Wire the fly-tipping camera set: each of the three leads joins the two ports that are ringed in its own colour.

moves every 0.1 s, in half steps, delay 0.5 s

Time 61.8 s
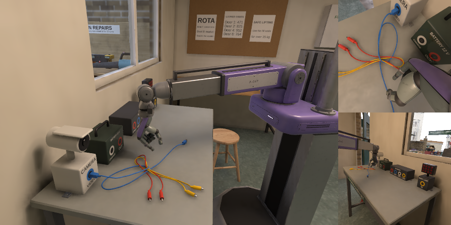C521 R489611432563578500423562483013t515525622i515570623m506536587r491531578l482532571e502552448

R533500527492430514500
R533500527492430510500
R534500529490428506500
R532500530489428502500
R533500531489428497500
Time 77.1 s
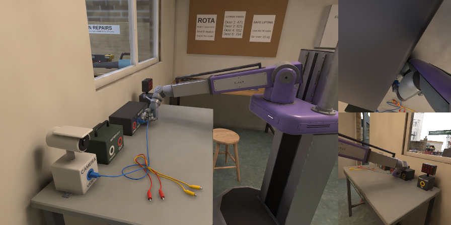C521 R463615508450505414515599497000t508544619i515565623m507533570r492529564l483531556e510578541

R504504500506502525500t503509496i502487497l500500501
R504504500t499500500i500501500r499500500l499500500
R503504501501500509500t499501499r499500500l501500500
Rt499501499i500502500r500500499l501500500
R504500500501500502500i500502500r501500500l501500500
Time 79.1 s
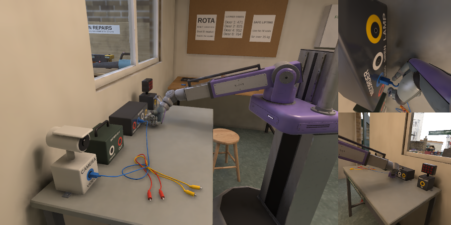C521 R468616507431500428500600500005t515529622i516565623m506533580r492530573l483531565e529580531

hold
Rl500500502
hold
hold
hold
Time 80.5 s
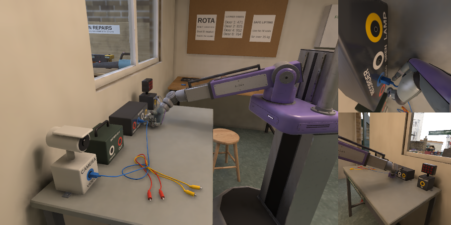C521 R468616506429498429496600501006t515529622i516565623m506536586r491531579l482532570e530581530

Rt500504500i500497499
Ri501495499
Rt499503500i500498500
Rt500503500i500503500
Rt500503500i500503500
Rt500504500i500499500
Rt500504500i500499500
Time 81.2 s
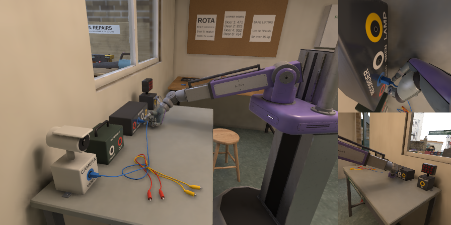C521 R468616506429498429496600501000t515535622i516563622m506536586r491531579l482532570e530581530

Rt500504500i499502500
Rt500505500i500499500
Rt500506499i501496499
Rt500507499
Rt500504499
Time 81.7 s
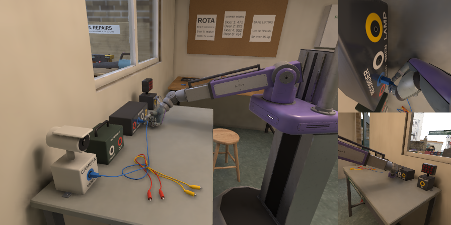C521 R468616506429498429496600501000t515538622i516563622m506536586r491531579l482532570e530581530

Rt500503498i499508501
Rt500508496i499503500m500499499r500499498l501500499
Rt501511495i500499500m500498496r500499496l501499496
Rt501513495i501493499m500498496l502499496
Rt501514495i501493499m500498496r500499496l502499496
Rt501515494i501493498m500498496r500499496l502500496
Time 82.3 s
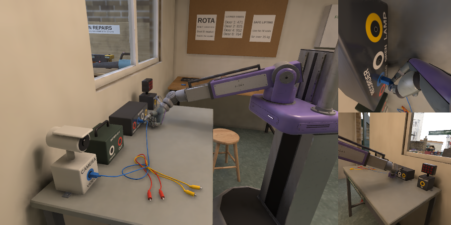C521 R468616506429498429496600501000t515539623i517560622m506537587r491531579l482532570e530581530

Rt502516493i501492498m500498496r500499496l501499496
R501500502t502520492i502489497m500498496r500499496l501499496
Rt502520491i502488496m500498496r500499496l501499496
Rt502521491m500498496r500499496
Ri502487496m500499496r500499496
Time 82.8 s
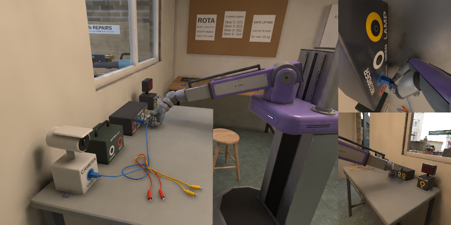C521 R468616506429498429496600501000t515541622i516559622m506536584r491530575l483531566e530581530

Rm501499496r500499496l500501499
Rm501499496r500500496l500501499
R501500502501500497500m501499496r500500496l500501499
R498498501499500494500
R494496501498500489500
R490494504497502488500m500499496r500500497
R488494503497502488500
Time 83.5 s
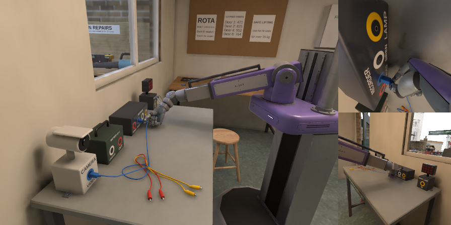C521 R468616506430498429496600501000t515543622i517559622m506536580r492528568l484530559e530581530

R485494502498500489500
R483494503499500491500
hold
hold
hold
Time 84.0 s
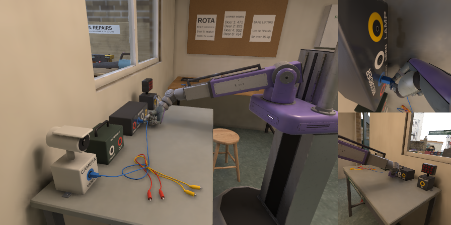C521 R467616506429501429503600499000t514544621i516560622m507536578r492528566l483531557e527579531

hold
R493500500
R499500498
R503500498501500506500
R503500498501500509500
hold
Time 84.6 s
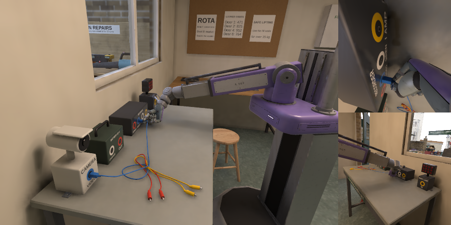C521 R466615506430506429510599498000t512546621i516562622m506537578r492528565l483531557e525577531

hold
hold
Rt503514493i502487496r500501499
Rt502501498i501495499m500499501r500500503l500500502
Rt501485501i499505501m500500506r500502509l500500508
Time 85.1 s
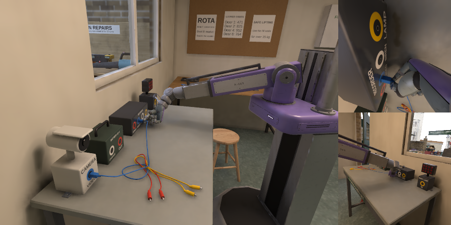C521 R467615506430504429507600499000t514546621i516561622m506537577r492528565l483531557e526577531

Rt500480501i498508501r499501507l499501513
Rt500480501i498509501r500501505
Rt500490500m500500505r500501503
Rt500497500i500502500r500501503
Rl500501502
Ri500499500r499501502
hold
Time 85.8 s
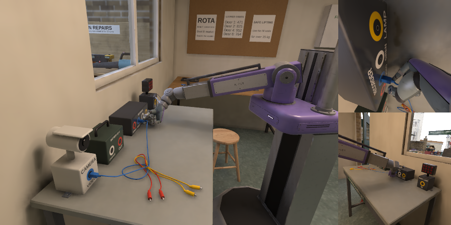C521 R467615506429503429506600499005t515531622i515567623m506536582r492530574l483531566e527578531

hold
hold
hold
R511496507
R524492513
R540482520
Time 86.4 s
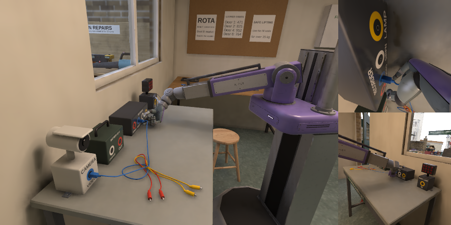C521 R467615506429503429506600499013t515525622i515570623m506536587r491531578l481532570e527578531

R551470523
R562450516
R564436505
R551438499
R535452495
R518474496
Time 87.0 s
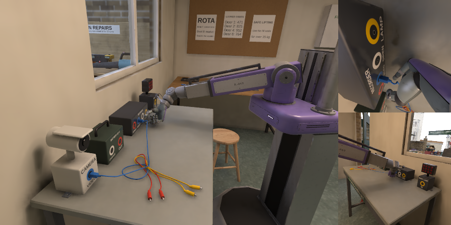C521 R471613508429503429506600499013t515525622i515569623m506536587r491532578l481532570e531576532

R508490498
hold
hold
hold
Rt500499500i500502500
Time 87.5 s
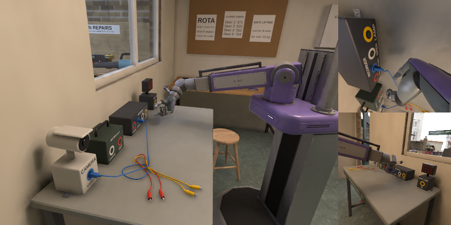C521 R484600510429504429506600499012t515525622i515569623m506536587r491532578l481532570e544564532

Rt500492502i500510500
Rt500480502i500522498
Rt500472501i500529496
Rt500473498i501525495
Rt500482498i501514497
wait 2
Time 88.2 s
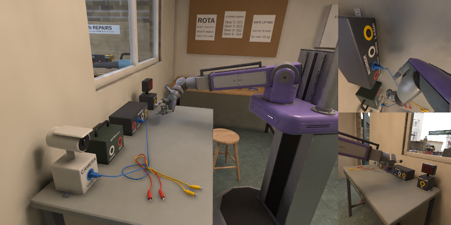C521 R485599509429503429506600499015t515523622i515572623m506536587r491532578l481532570e544563532

hold
R504500479505492497500t500503500i500497501
R505502455510482494500t501507500i500494502
R507504430518470491500t500510500i499491503
R507504416524462493500t500511500i500490503
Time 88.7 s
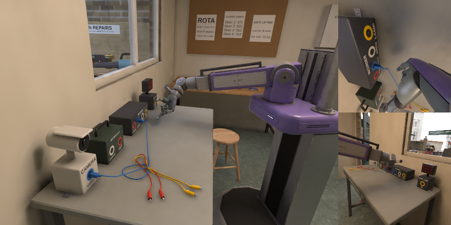C521 R485599509429503429506600499064t515490622i516603619m506536587r491532578l481532570e544563532

R507506404531452493500t500509497i500490498
R507506400535446495500t500511490i500490491
R507506400537444499500t500510487i500490485
R506508403538444500500t500508488i501490486
R505508405536444506500t501508492i502490491
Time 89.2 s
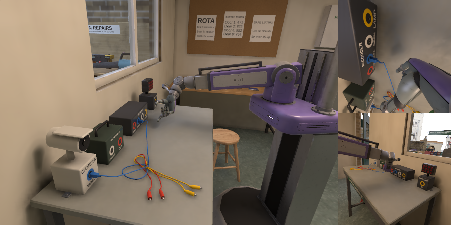C521 R486600499441513420510599509053t515498622i515596621m506536587r491532578l481532570e541561527

R505508408536442509500t502509494i502489496
R504508411534442514500t501510496i501490499
R504508411533442520500t501511498
R505510412531444523500t500510499i500495500
R505508412527444525500t501503500i501496500
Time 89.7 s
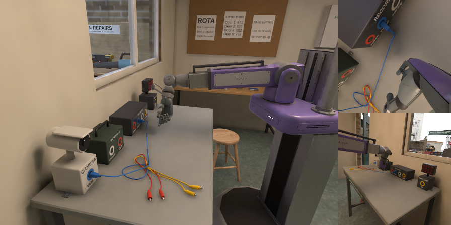C521 R489603473483542411500590543029t515513609i516579607m506536587r491532578l481532570e528554505

R503510414524444528500
R504510415520444532500t500499500i500498500
R504510415516444535500t500502500
R504510415512444535500t500500499i500499499
R504512415508444535500t500502498i501496498m500500499r500499498l501500499
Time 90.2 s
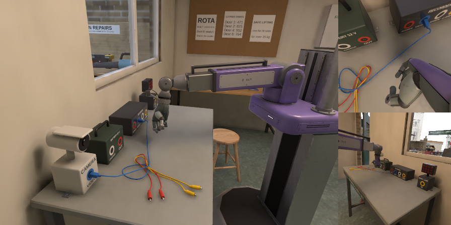C521 R491606451516567427461572557008t517528604i518567605m506536586r491532578l481532570e523551478

R505514412504444537500t500501500i500500499m500500501r500500499l501500501
R505514412498444539500t500502500i500499500m499500500l501500500
R506514410493444539500t500501501i499502501m500500501l500500501
R505516408491444538500
R505518408487446536500
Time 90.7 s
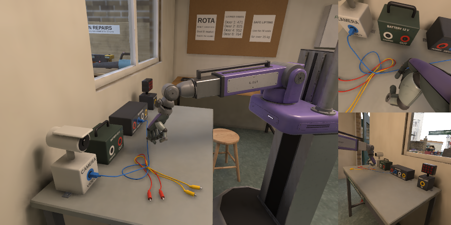C521 R491610430526583451419546536007t518529604i518565605m506536586r491532578l481532570e528553456

R504518415486454530500
R503516425484464524500
R504514441488478512500
R504510460493492504500
R502506480
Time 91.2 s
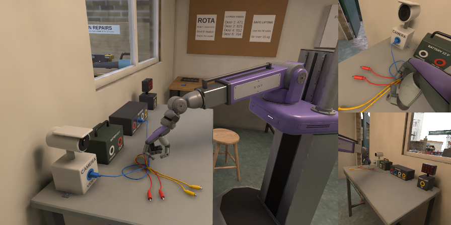C521 R492614407519590461402515489004t518531604i518565605m506536587r491532578l481532570e534560443

hold
hold
R501498502
hold
R505502492
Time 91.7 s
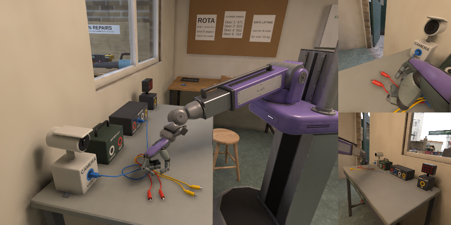C521 R493618391515589458406500466005t518531604i518565605m506536587r491532578l481532570e533568435

R511510479
R515522467
R516538465
R513544471
R508542483500502500500
R505532492
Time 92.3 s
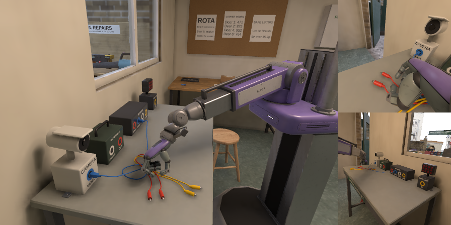C521 R493619389515589457406500467005t517531604i518565605m506536587r491532578l481532570e533569434

R503522498
R503512501
hold
hold
R501502502t500502500i500499500
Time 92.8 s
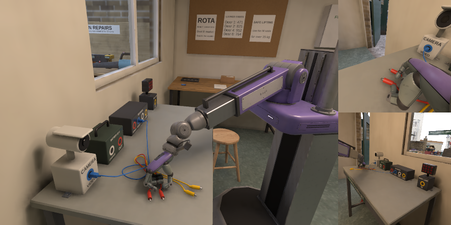C521 R496628382515589457406500467005t517531604i518565605m506536587r491532578l481532570e535576428

R501500502t500505500i501496500
hold
Ri500496500
Ri500496499
Rt499501500i500496499
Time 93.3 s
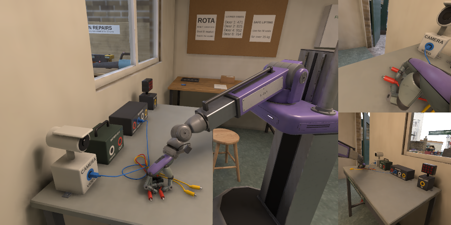C521 R496630382515589457405500467004t518531604i518565604m506536587r491532578l481532570e535579428

Rt499499501i500498500
Rt500501499i501498499m500500499l501500500
Rt500503498i501496498m500498496r500499496l502500497
R503498501l502499496
R501492502t500502499m500498496r500499496
